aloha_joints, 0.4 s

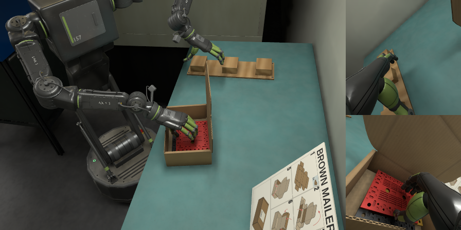R joints 71 11 -91 63 52 -27 29, 630 71 898, 20 18 -96, 73 63 27, 54, tips 15 12 124, 21 81 125, 4 82 125, -12 81 122, -27 84 110. L joints 87 78 -103 129 42 -80 97, 412 364 960, 0 -1 -100, -79 -61 1, 96, tips 15 36 106, 21 -130 107, 4 -130 108, -12 -131 105, -30 -124 85. Torso joints 470. Base. Camera 1219 -333 1690, -61 38 -69, 61 78 -11
[1.526, 1.354, -1.798, 2.243, 0.739, -1.402, 1.691, 1.00, 0.015, 0.036, 0.106, 0.021, -0.130, 0.107, 0.004, -0.130, 0.108, -0.012, -0.131, 0.105, -0.030, -0.124, 0.085, 1.242, 0.196, -1.590, 1.106, 0.913, -0.479, 0.507, 0.56, 0.015, 0.012, 0.124, 0.021, 0.081, 0.125, 0.004, 0.082, 0.125, -0.012, 0.081, 0.122, -0.027, 0.084, 0.110, 0.470, 0.000, 0.000, 0.000]

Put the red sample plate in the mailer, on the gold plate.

[1.526, 1.352, -1.798, 2.241, 0.740, -1.401, 1.691, 1.00, 0.015, 0.037, 0.106, 0.021, -0.130, 0.107, 0.004, -0.130, 0.108, -0.012, -0.131, 0.105, -0.031, -0.125, 0.083, 1.243, 0.198, -1.591, 1.106, 0.918, -0.482, 0.504, 0.65, 0.015, 0.005, 0.125, 0.021, 0.087, 0.125, 0.004, 0.087, 0.125, -0.012, 0.087, 0.122, -0.027, 0.089, 0.110, 0.470, 0.000, 0.000, 0.000]
